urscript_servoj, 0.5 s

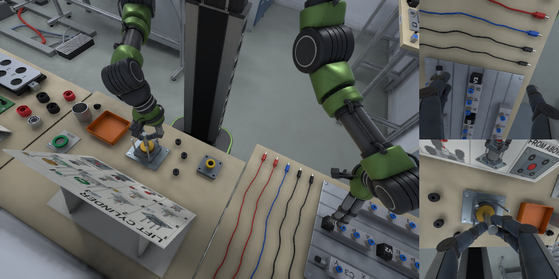R joints -25 7 86 27 -85 105, 469 -17 117, 4 -20 -98, 15 -97 20, 6, tips 0 -11 144, 12 11 146, -12 13 146. L joints 41 32 51 -27 -113 -45, 442 594 139, 0 0 -100, -100 0 0, 126, tips 0 75 145, 12 -74 147, -12 -74 147. Torso joints 845. Base. Camera 807 267 726, -56 -12 -82, -35 93 10
servoj([-0.4291, 0.1208, 1.5051, 0.4754, -1.4787, 1.8343]) # right
rq_move(243) # right
set_thumb([0.000, -0.011, 0.144]) # right
set_index([0.012, 0.011, 0.146]) # right
set_middle([-0.012, 0.013, 0.146]) # right
servoj([0.7123, 0.5664, 0.8898, -0.4742, -1.9781, -0.7848]) # left
rq_move(0) # left
set_thumb([0.000, 0.075, 0.145]) # left
set_index([0.012, -0.074, 0.147]) # left
set_middle([-0.012, -0.074, 0.147]) # left
set_torso([0.845])
set_base([0.000, 0.000, 0.0000])

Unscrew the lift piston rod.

servoj([-0.4361, 0.1817, 1.4168, 0.3688, -1.9551, 0.8350]) # right
rq_move(255) # right
set_thumb([0.000, 0.004, 0.137]) # right
set_index([0.012, -0.002, 0.141]) # right
set_middle([-0.012, -0.001, 0.141]) # right
servoj([0.7115, 0.5666, 0.8903, -0.4744, -1.9793, -0.7846]) # left
set_base([0.000, 0.000, 0.0002])
